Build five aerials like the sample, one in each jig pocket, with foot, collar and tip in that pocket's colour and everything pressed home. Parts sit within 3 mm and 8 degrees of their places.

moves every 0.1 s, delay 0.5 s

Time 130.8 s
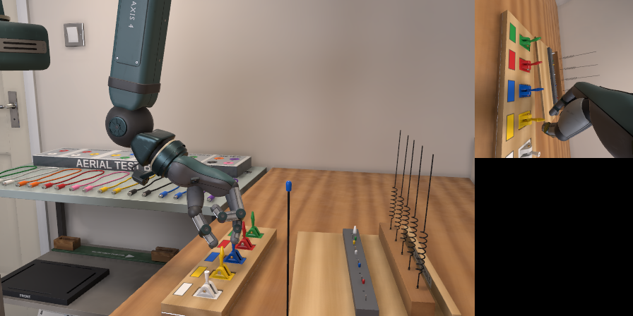C511 R495562421523583449595493531009t515530624i515564626m506544574e464430433

R541504531500492500500
R540504532500493500500
R541504532501494499500
R541505532501494499500
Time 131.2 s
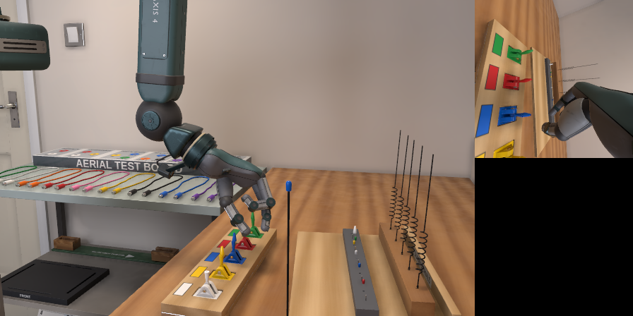C511 R511562431528583452591493541009t515530624i515564626m506544574e466430442

R541505531501494500500
R541504531500494500500
R540504531500495500500
R536505529501496499500
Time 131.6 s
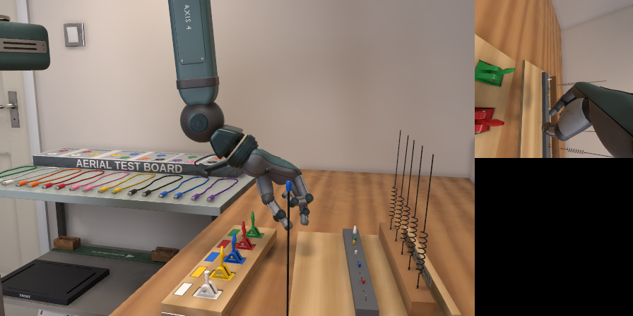C511 R529564444533583456586492551009t515530624i515564626m506544574e468435451

R527509522501497499500
R516512514
R507508507500499500500
hold
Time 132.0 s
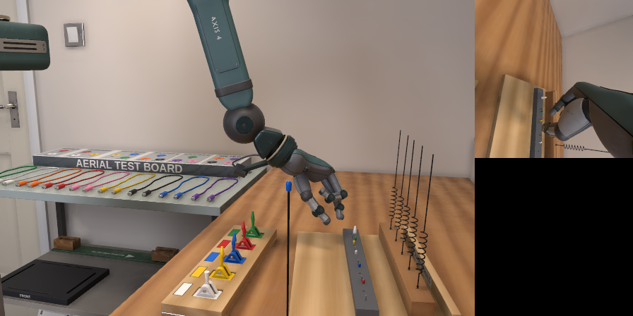C511 R547567457537584459581493558009t515530624i515564626m506544574e470442459

hold
R500500501
hold
R500501500t500504500i501494500
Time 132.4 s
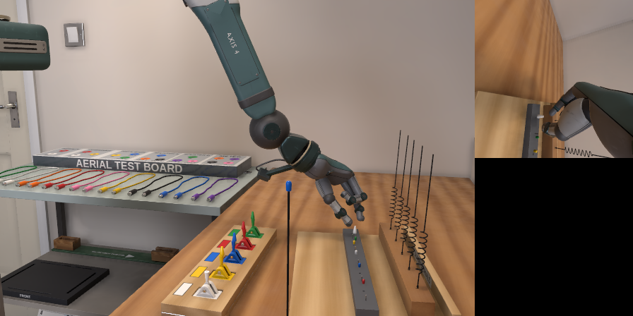C511 R555571464538584461580492560009t515530624i515564626m506544574e470450462

R500504500
R501508501t500504500i501493499
R501509501t500504500i501493500
R500508500t500504500i500495500
R500504500t500504500i500494499
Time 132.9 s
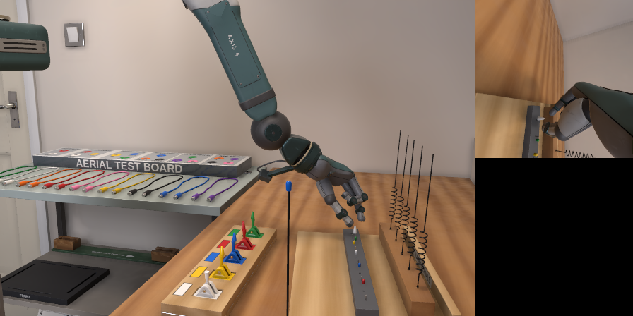C511 R555571464538584461579492560009t515530624i515564626m506544574e470451462

R500502500t500504500i500496499
Rt500502499i501496499
Rt501504498i501494498m500500497
hold
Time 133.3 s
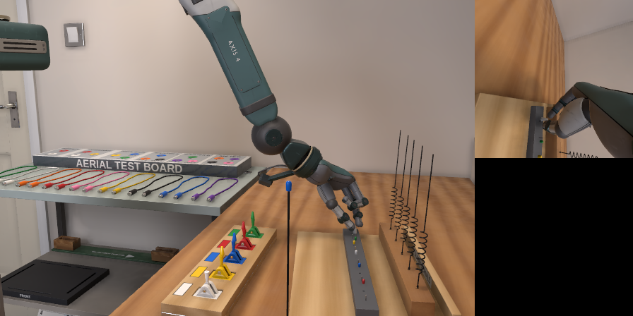C511 R556574464538584461579492560000t515535624i516555626m506544574e470454462

Rt501506499i501493498m500500497
Rt501506499m500500497
Ri501494498m500500497
hold
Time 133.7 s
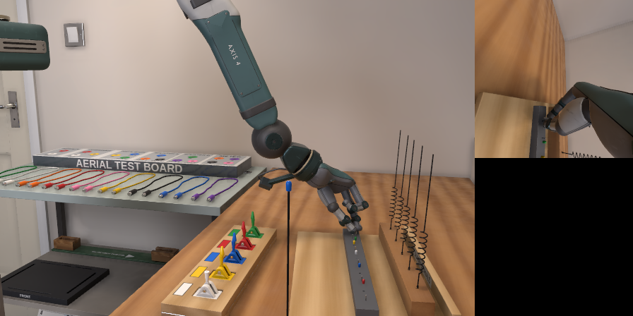C511 R556575464538584461579492560000t515537624i516553626m506544574e470455462

Rm500500497
R500499500
R500497500
R500494500
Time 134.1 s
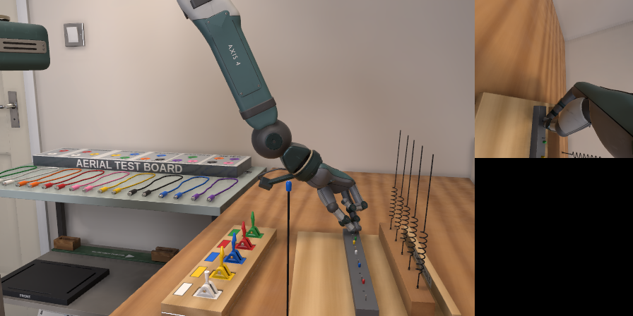C511 R556575464538584461579492560000t515537624i516552626m506544570e470455462

R500491500
R501490500
R500491500
R500494500
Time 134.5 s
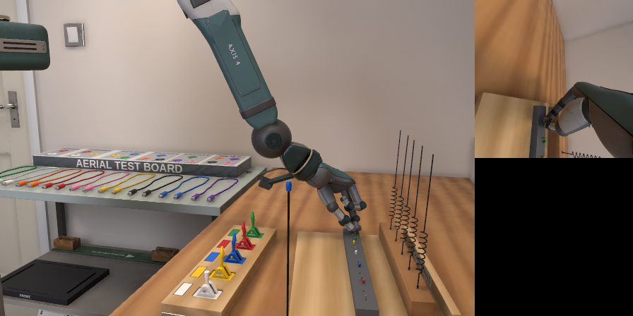C511 R556574464538584461579492560000t515537624i517552626m506544566e470454462

hold
hold
R491499493500501500500
R481498484500503500500
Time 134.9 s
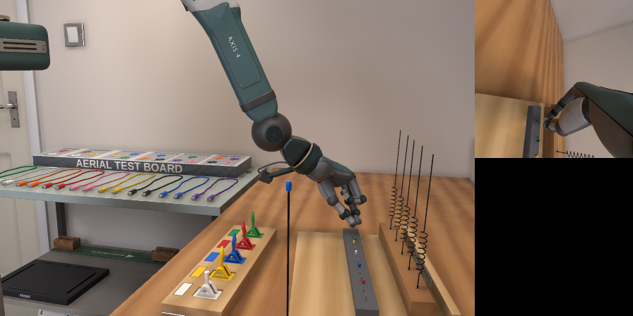C511 R556570464538584461579492560000t515537624i517552626m506544566e470450462

R472496475500504499500
R465495468500505499500
R462494465500506500500
R461494464500507500500
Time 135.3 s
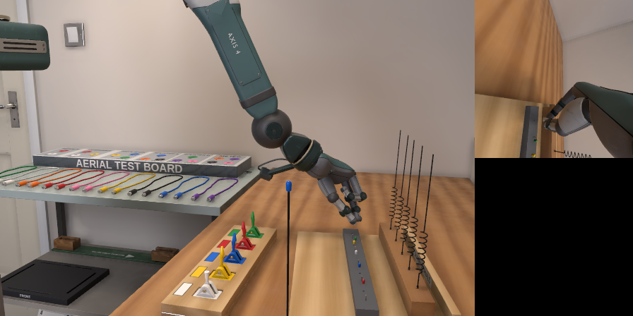C511 R554570463538584460580492560000t515537624i517552626m506544566e470449461

R460495463500507500500
R460495463499507500500
R460494462499508500500
R460494462500509501500
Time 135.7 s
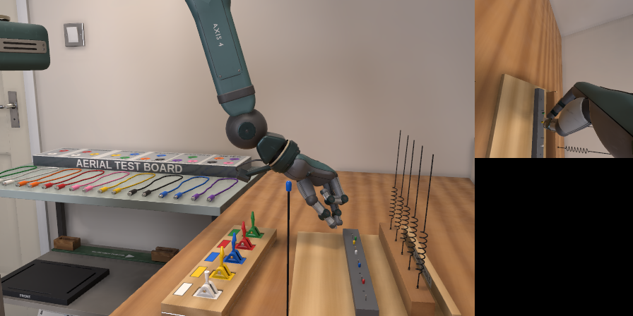C511 R540568451536583458584491554000t515537624i517552626m506544566e470441455

R461495463500509501500
R460495463499509500500
R460494462499510500500
R461495462500511500500
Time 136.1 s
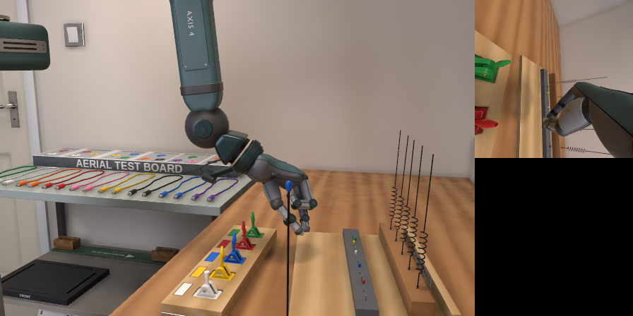C511 R522565435531583454589491544000t515537624i517552626m506544566e468435446

R461496463500511500500
R464497466499510500500
R474505475499507500500
R485513485499505500500
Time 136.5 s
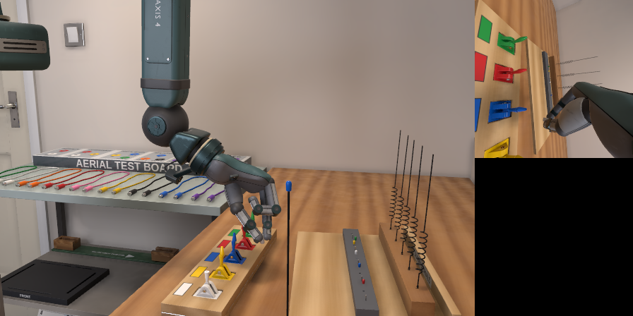C511 R505562420524583450595491531000t515537624i517552626m506544566e465431434

R493511493t502506498i501495499
R498504497
hold
hold
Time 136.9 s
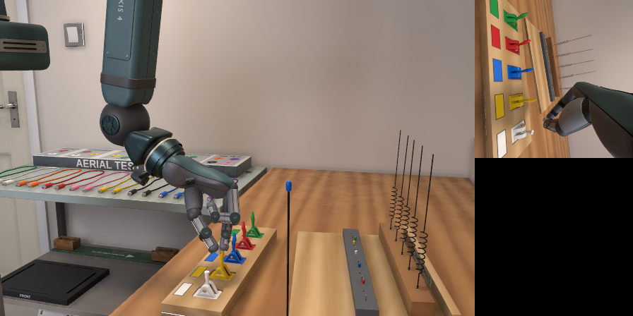C511 R490562406517583447598491518000t515537624i517552626m506544566e461431423

R500503501t501504499i500495499m500500501
R500505501499499500500
R500504501
Rm500500501
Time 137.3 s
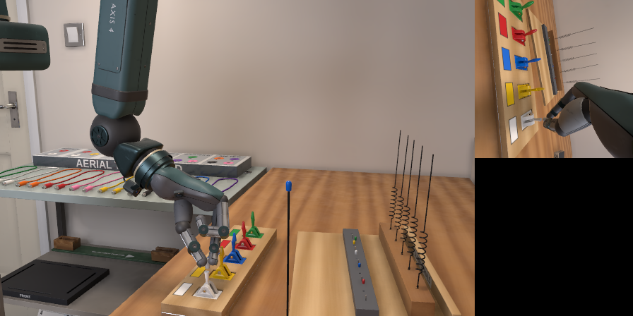C511 R489565405516583446598491516000t516537624i517553626m506544566e461434421

hold
hold
Rt500503499i500499499
Rt500501500i500501500
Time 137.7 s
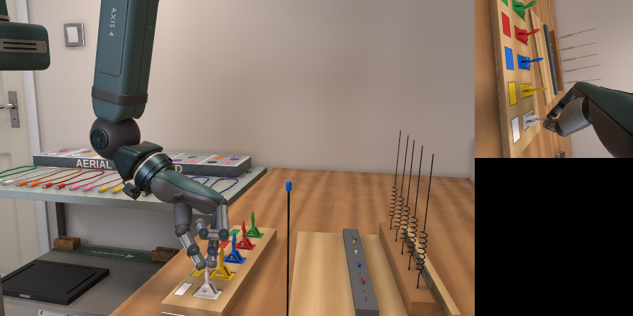C511 R489566405517582445598491517000t515536625i517551626m506544567e461436421

Rt500498500i500502501
Rt500496500i499505501
Rt501490499i498517501m500500501
Ri498514499m500500504
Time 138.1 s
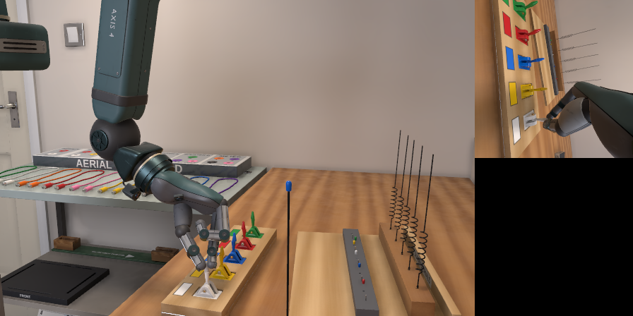C511 R489566405517582445598491517000t515536625i517551625m506544568e461436421

Rt500497500i499509499m500500502
Rt500502500i500502499m500500502
Rm500500502
Rm500499503
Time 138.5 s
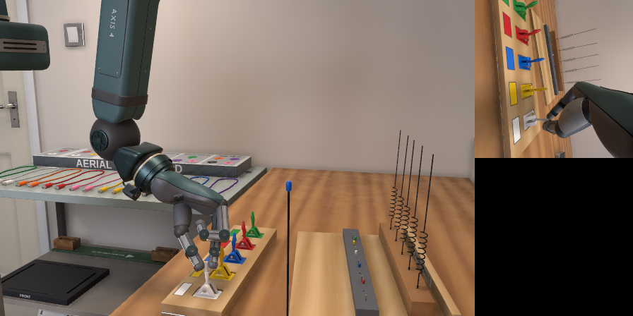C511 R489566405517582445598491517004t515531625i516557626m506544568e461436421

Rm500500502
Rm500500502
R500496500
R500490500
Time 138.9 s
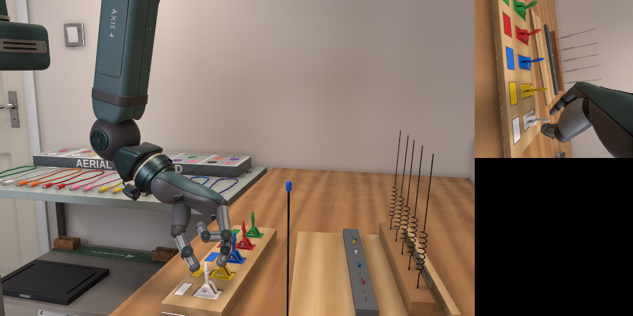C511 R489566405517582445598491517010t516529624i515565625m506544572e461436421

R500486500
R499485500
R500489500
R500495500
hold
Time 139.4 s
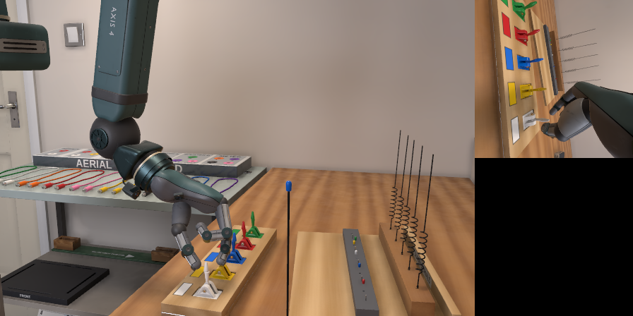C511 R489564405517582445598491517010t516529624i515565625m506543574e461434421

hold
hold
Rt500499501i500502501
Rt499490502i499512502
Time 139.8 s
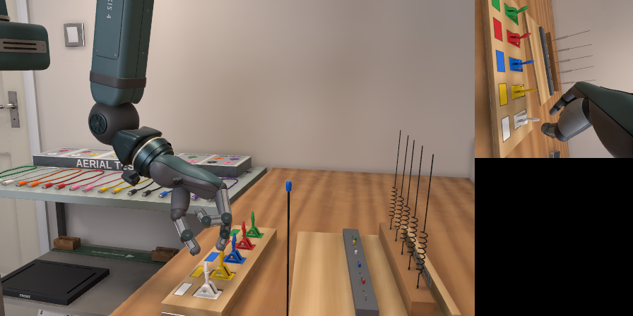C511 R488560405517582445598491517010t516529624i515565625m506543574e460429422

Rt499476502i499524502
Rt500467499i500531499
Rt501469497i501528496
hold
Rt500491498
hold
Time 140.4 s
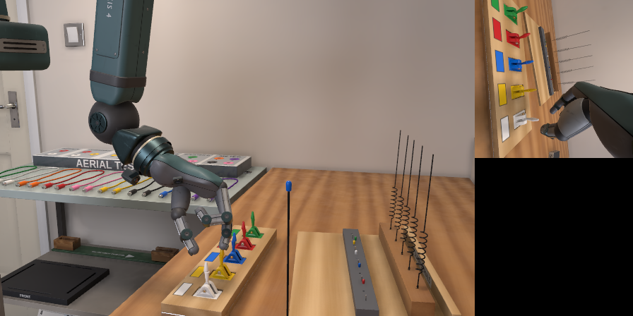C511 R489560405517582445598491517027t515519626i515578628m506544574e459429422

hold
R507492496501501500500t500506501i500488502
R515483492502502500500t500511501i500482497
R524475488504503500500t500514501i500484496
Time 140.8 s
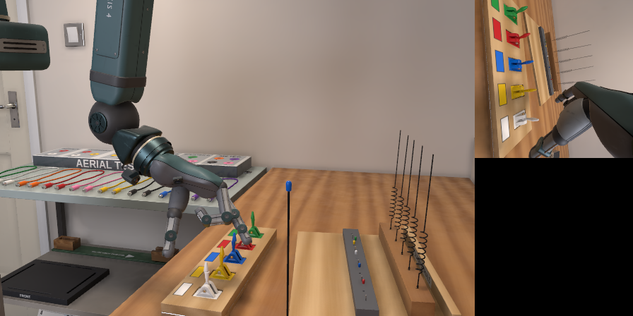C511 R489560405517582445598491517071t515488623i515605624m506544574e459429422

R530469486505504500500t500512497i500486485
R533464484505504500500t500511491i501488486
R533463483505504500500t501513483i501490489
R534463483505505499500i501491496
R535463485506505499500t500511490i501489499
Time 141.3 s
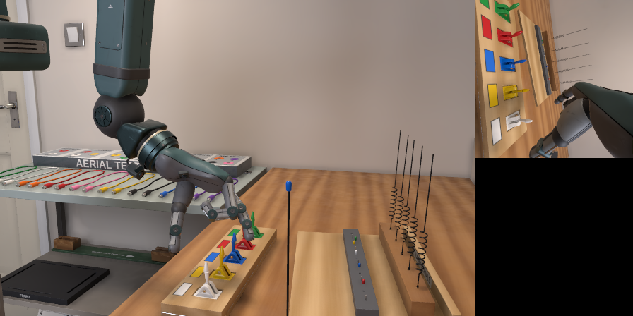C511 R495553402515584448599490514052t515499624i516588622m506544574e457422423

R536464491506504500500t500510496i501488500
R538466498506502500500t501510499i501495500
R538472512507501499500t501509500i500495500
R535479526507499499500i500497500
